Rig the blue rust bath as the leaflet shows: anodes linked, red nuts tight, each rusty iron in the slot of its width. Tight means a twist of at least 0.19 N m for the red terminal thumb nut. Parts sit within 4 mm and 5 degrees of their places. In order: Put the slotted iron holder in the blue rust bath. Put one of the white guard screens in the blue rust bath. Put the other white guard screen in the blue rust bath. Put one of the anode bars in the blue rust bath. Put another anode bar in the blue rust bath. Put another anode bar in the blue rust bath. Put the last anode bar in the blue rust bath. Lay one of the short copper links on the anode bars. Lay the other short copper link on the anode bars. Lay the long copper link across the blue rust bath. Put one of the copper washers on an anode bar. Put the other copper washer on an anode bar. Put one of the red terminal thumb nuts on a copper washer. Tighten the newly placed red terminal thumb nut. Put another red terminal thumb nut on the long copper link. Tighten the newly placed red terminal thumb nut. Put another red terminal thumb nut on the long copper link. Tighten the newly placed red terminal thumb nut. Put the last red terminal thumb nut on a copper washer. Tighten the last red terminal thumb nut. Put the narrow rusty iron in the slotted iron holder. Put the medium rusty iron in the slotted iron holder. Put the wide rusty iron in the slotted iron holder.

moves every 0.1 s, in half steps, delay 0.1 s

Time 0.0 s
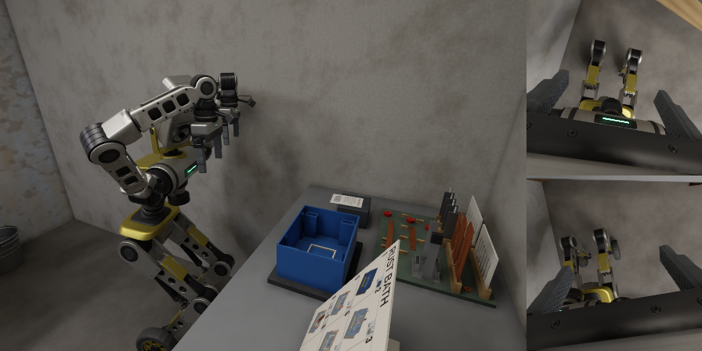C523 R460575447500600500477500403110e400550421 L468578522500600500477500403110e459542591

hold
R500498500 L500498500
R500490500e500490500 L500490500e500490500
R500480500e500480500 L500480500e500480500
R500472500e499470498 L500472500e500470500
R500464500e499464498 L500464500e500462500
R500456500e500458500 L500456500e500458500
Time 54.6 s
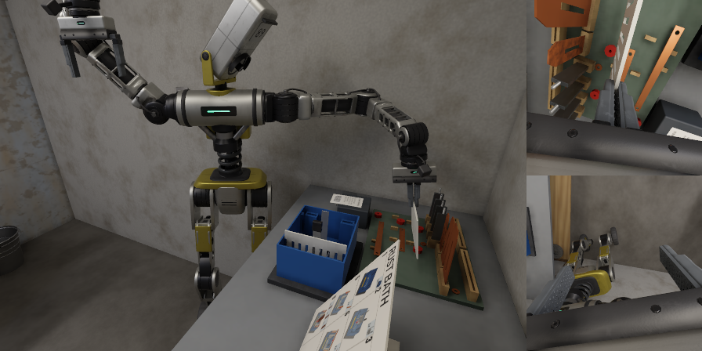C523 R398512440500600500400500504110e360487497 L613608442516599494408517534003e592543513

B500500532
L497500499 B500500514
R498500501 L497500497
hold
hold
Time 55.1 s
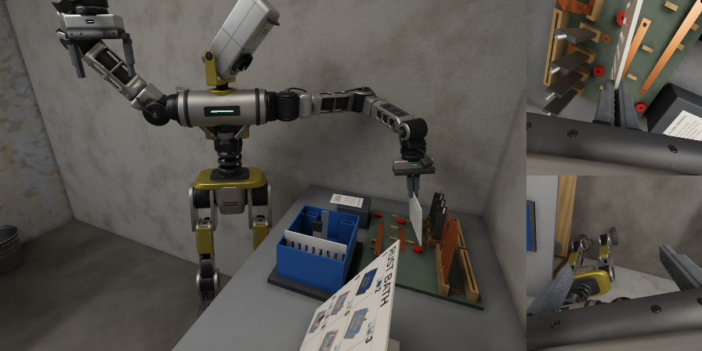C523 R404512436500600500400500496110e363487487 L618608454516599495405517527003e592543526

hold
L498496501
L492472501500502500500
L481446500500510500500
L456438501501532504500
L433444502502552506500
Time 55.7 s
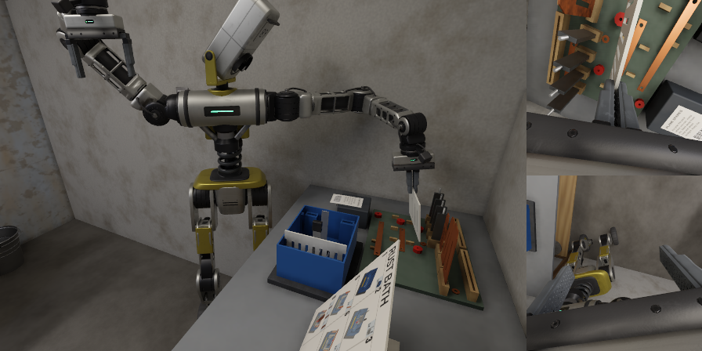C523 R404512436500600500400500496110e363487487 L616602454516599495406517530003e592543527

L420450502502562506500
L415452504505566507500e496504514
L411456501505566507500e500508500
L411460495503566508500e504506488
L414466485505566507500e510502473
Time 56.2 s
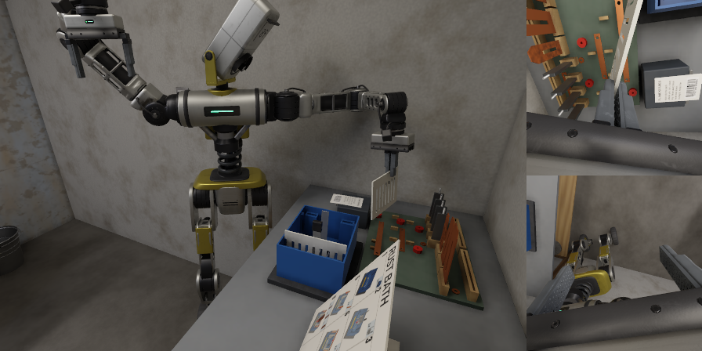C523 R404512436500600500400500496110e363487487 L595588454507599491436511576003e591543531

L417472480506566504500e511500458
L421478473506564504500
L424484469506564504500
L426488464507566502500
L429492459507566502500
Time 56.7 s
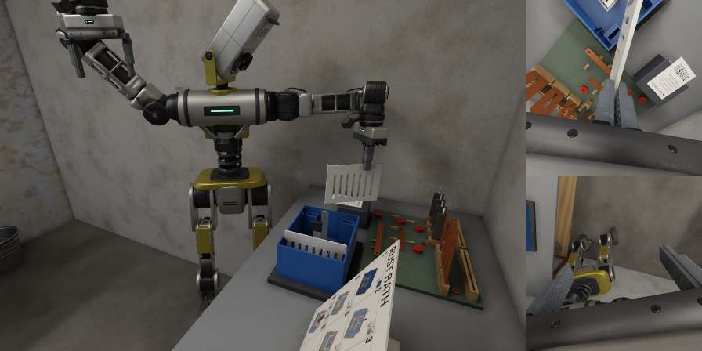C523 R404512436500600500400500496110e363486487 L573581448498600495492505600003e594543519

L433498460505564502500
L441506465505558502500
L460526476503536501500
L478540486501514502500
L490528497
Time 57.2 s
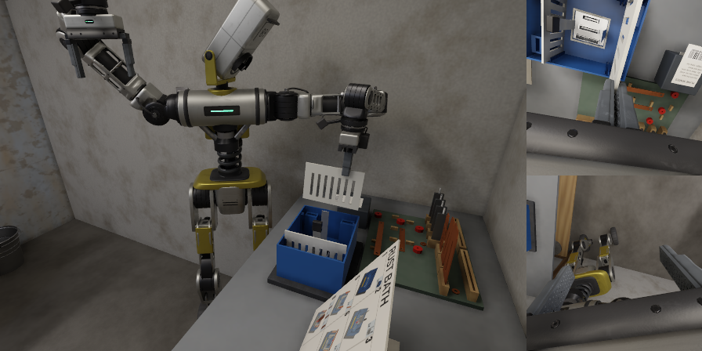C523 R404512436500600500400500496110e363486487 L557583439496600502543500590003e594542499

L498510501
hold
hold
L500516500
L502530499500498500500
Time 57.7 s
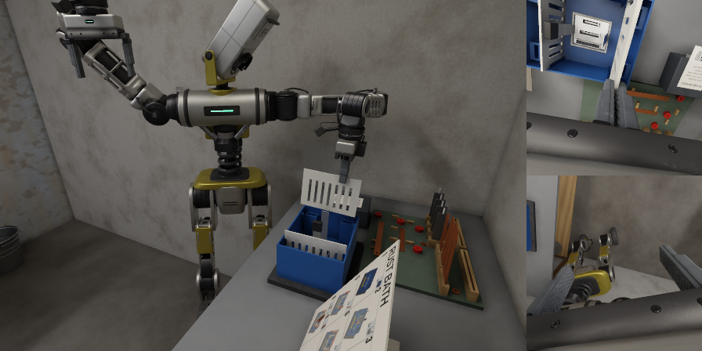C523 R404512436500600500400500496110e363486487 L556587438495600502545500590003e594542499

L502528499
L502520499
L504510499
L508502497
hold
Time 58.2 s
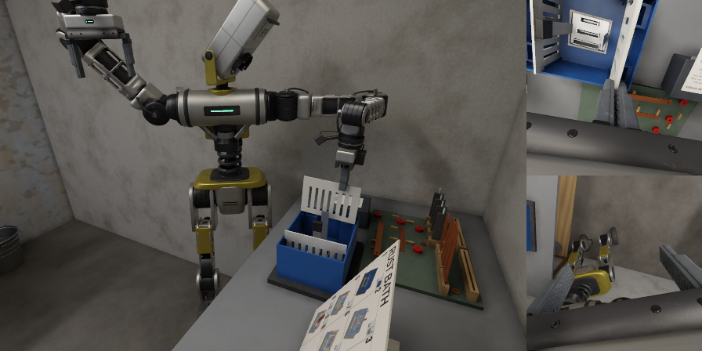C523 R404512436500600500400500496110e363486487 L556593438495600502544500590003e594543499

L502500499
L496502501497500492500
L492506503496500489500
L494510502
L498512501499500496500
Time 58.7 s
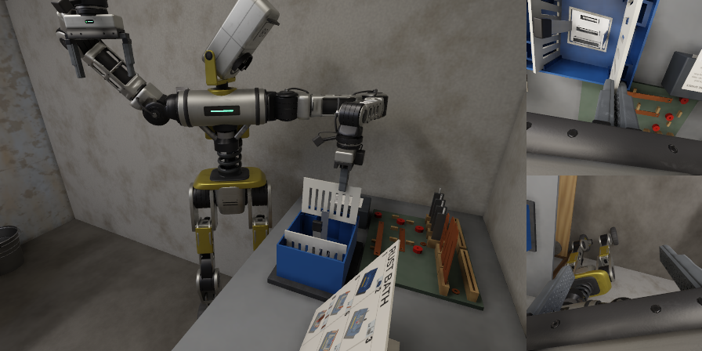C523 R404512436500600500400500496110e363486487 L556593438499600501544500590003e594543499

L498508501
hold
L500500500
hold
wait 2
L500522500
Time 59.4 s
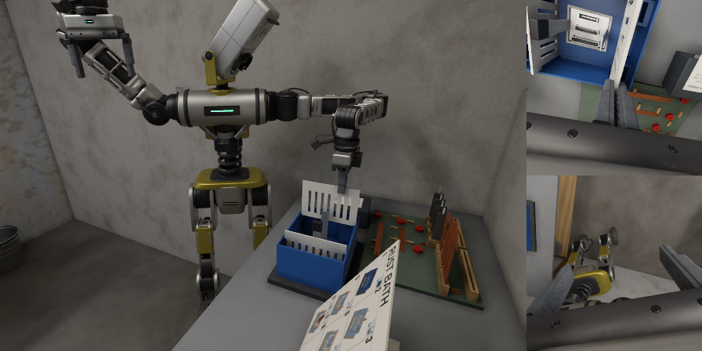C523 R404512436500600500400500496110e363486487 L555595438500600500544500590003e594543499

L500542500
L501552502
L501554502
L500554500
L500552500
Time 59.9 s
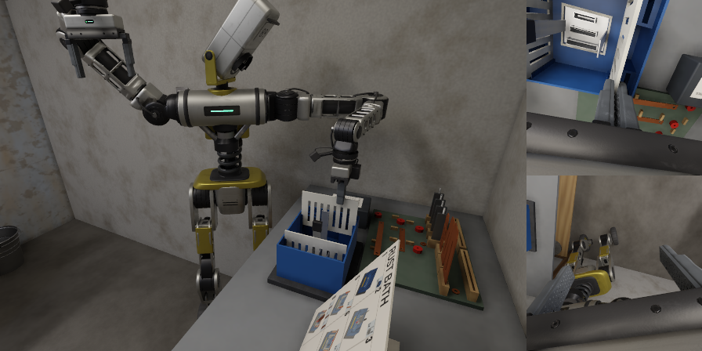C523 R404512436500600500400500496110e363486487 L555605438500600500544500590003e594545499

L500544500
L500534500
L500526500
L500520500
L500510500
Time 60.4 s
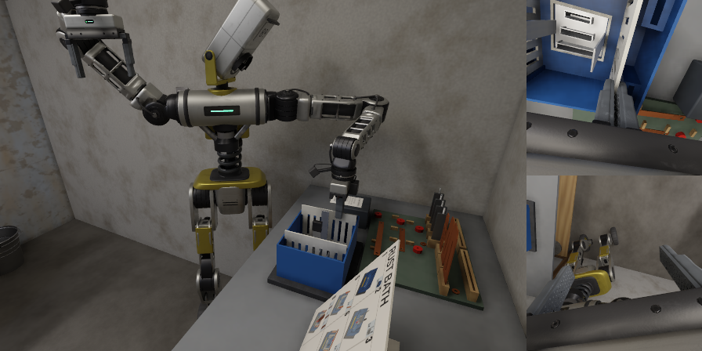C523 R404512436500600500400500496110e363486487 L555617438500600500544500590003e594547497

hold
hold
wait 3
L501498502
hold
hold
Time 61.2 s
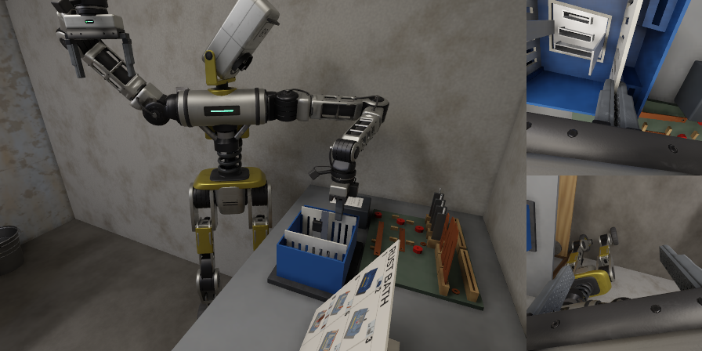C523 R404512436500600500400500496110e363486487 L555618438500600500544500590003e594547497

hold
L500500500500500500515
hold
hold
hold
L500488500
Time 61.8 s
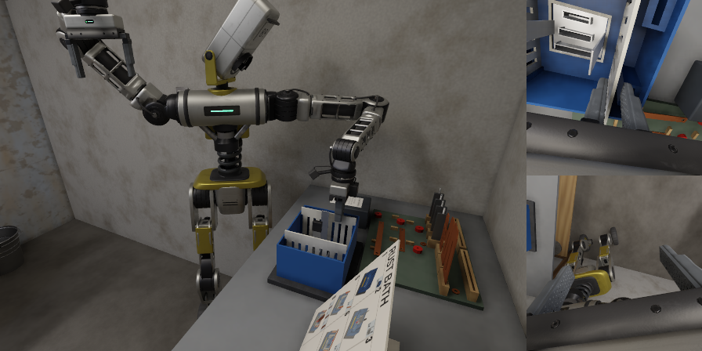C523 R404512436500600500400500496110e363486487 L555618438500600500544500590018e594547497

L500468500
L507448502500500500510
L520434504
L547440507
L580464510
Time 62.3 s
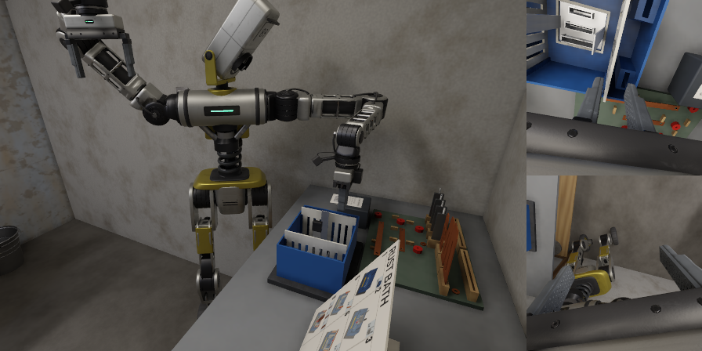C523 R404512436500600500400500496110e363486487 L559606439500600500544500590028e594545500

L600484514
L606492514e500496549
L606494514e499500540
L606494514e500500530
L606494514500498500500e499496522
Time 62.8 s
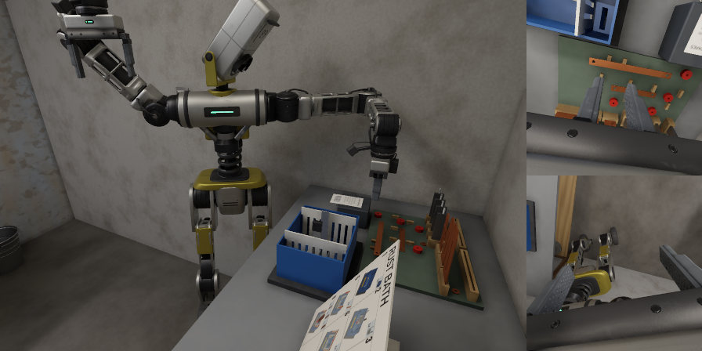C523 R404512436500600500400500496110e363487487 L586601443500600500544500590028e594543513

L606494514e500498513
L606494514e499502504
L606496514
L606494514
L606494514
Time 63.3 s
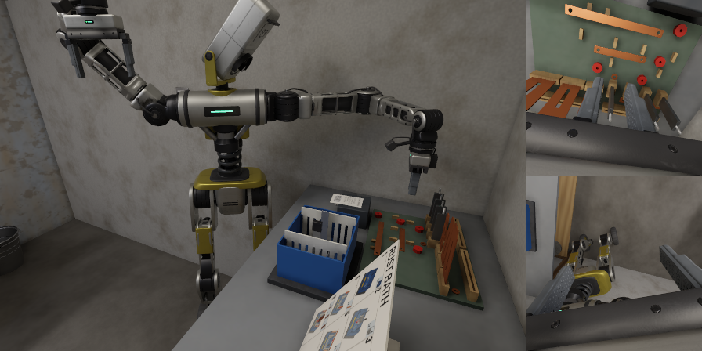C523 R404512436500600500400500496110e363487487 L615600447499600500543500590028e594543516

L606498512
L603504511
L582518510
L546538505
L520538502
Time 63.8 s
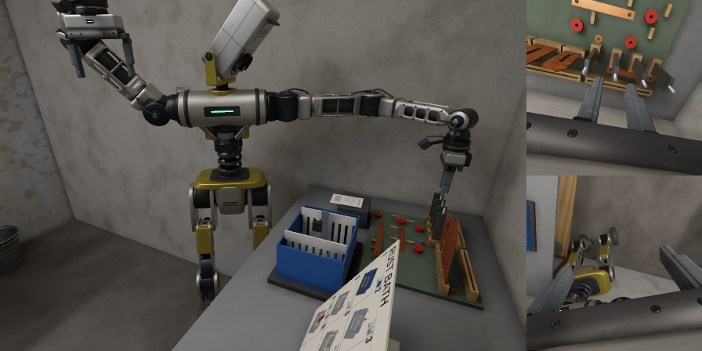C523 R404512436500600500400500496110e363487487 L640602451499600500543501590028e595543507

L506520500
hold
hold
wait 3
L497500499
hold
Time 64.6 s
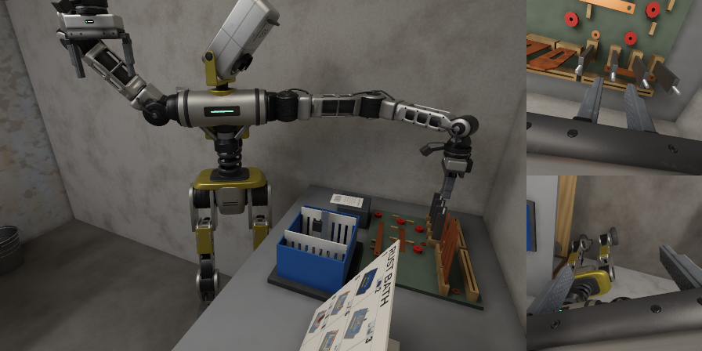C523 R404512436500600500400500496110e363487487 L641606451500600500543500590028e595544505

L499500498
hold
hold
L500522500
L498544501502498499500
L500554500
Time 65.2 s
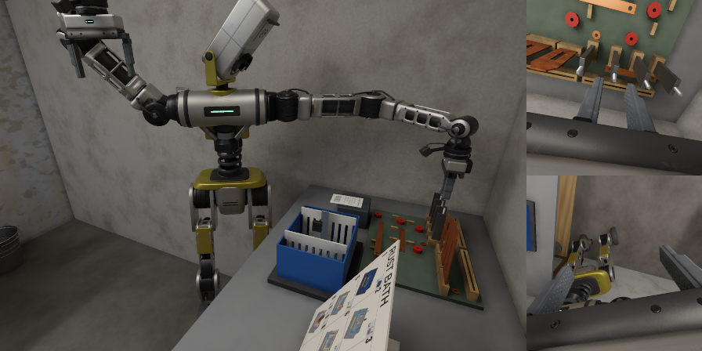C523 R404512436500600500400500496110e363487487 L641608450500600500543500590028e595544505

L500550500
L501540502
L500528500
L500514500
hold
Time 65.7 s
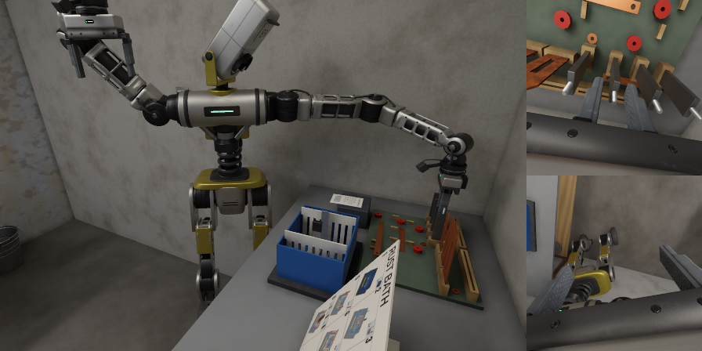C523 R404512436500600500400500496110e363487487 L641619450500600501543499590028e594546502

hold
L500498500497500499472
hold
L500500500500500500500
hold
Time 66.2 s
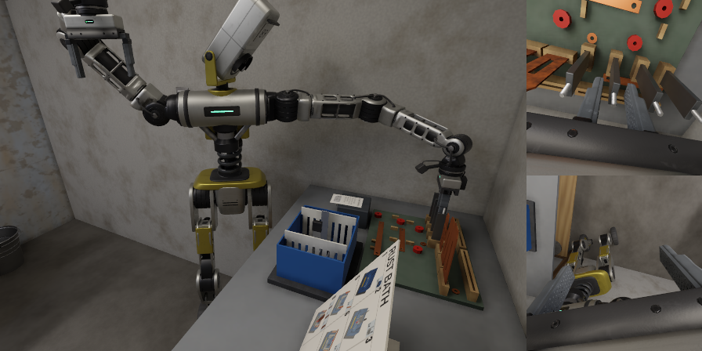C523 R404512436500600500400500496110e363487487 L641620451501600500542500591028e595546503

hold
hold
hold
hold
L500496500
L500478500
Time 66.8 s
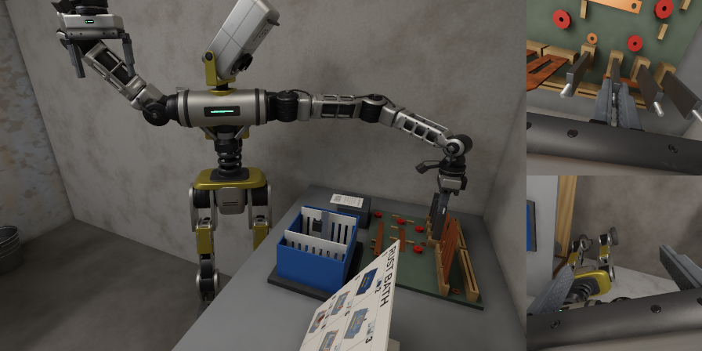C523 R404512436500600500400500496110e363487487 L641620450500600500543500590007e594546502

L500454500
L498428501
L496410499
L487398498
L475396496
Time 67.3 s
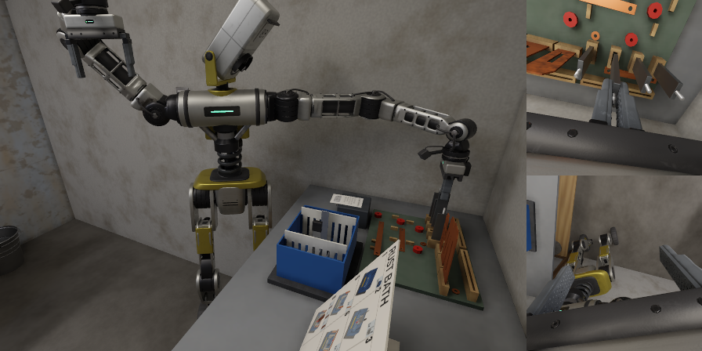C523 R404512436500600500400500496110e363487487 L641606450501600500543499591007e595544506

L455404492
L433418490
L415438487501500497500
L402458486
L395478484499500498500e501504516
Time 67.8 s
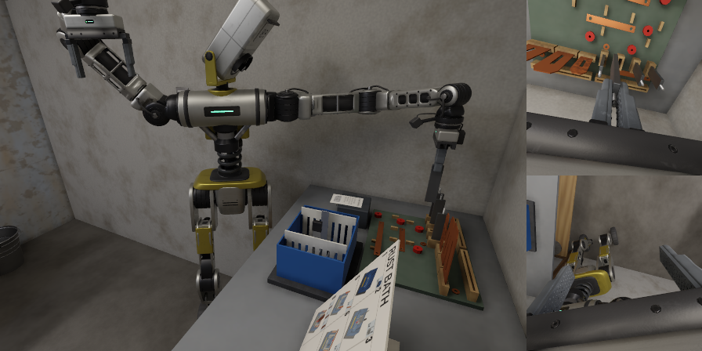C523 R404512436500600500400500496110e363487487 L626582448502600501542499591007e594542511

L390492483e501506508
L391500479500502500500
L391502472502502499500
L390504464
L393504459502500499500
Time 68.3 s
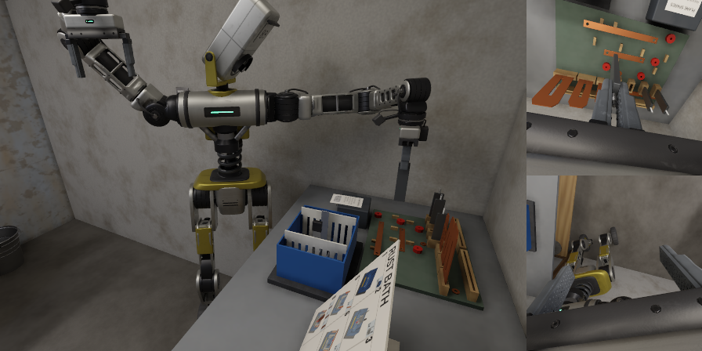C523 R404512436500600500400500496110e363487487 L598579443505600500543498590007e594542512

L399504453499500498500e499498437
L404502444499500498500e495494425
Re496496501 L409502439499502498500e489492413
L413504433501502497500e480496405
L417500427e471496400
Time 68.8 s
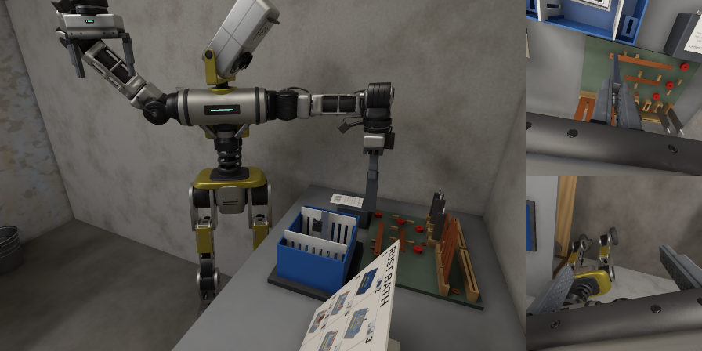C523 R404512436500600500400500496110e362486487 L571580429507600501543496590007e593542493

L421500424499500498500
L424500421
L424504421499500498500
L426508422499500496500
L431516429499502496500
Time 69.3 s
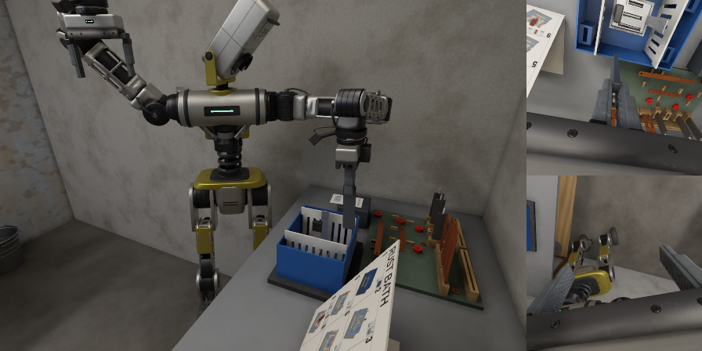C523 R404512436500600500400500496110e363487487 L550581408509600501543495590007e583541466

L454532453
L479542478
L495530493
L500510500
hold
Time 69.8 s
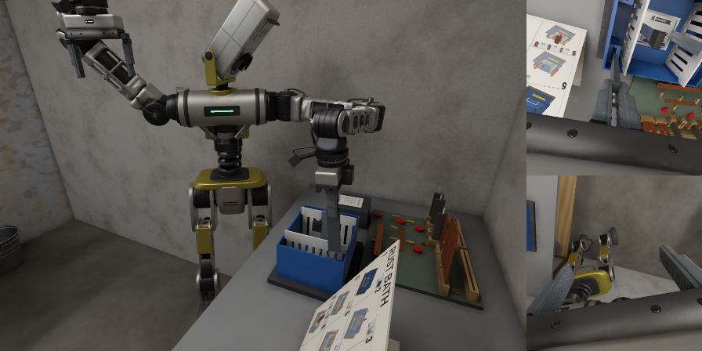C523 R404512436500600500400500496110e363487487 L539589396511599501544494590007e574543455

hold
hold
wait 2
L503498501
hold
hold
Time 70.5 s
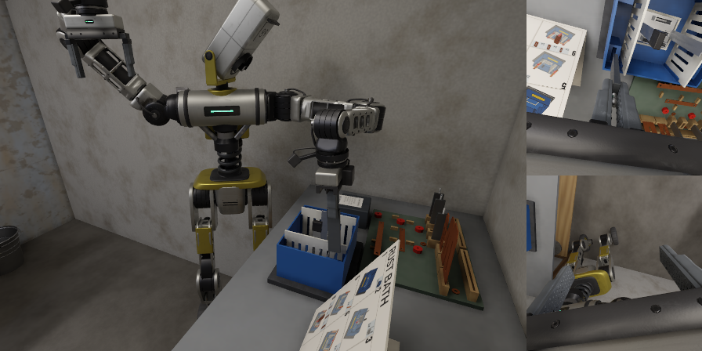C523 R404512436500600500400500496110e363487487 L540589397510599501544495590007e574543455

hold
L498512501
L498528501
L500532500
L500526500
L500518500
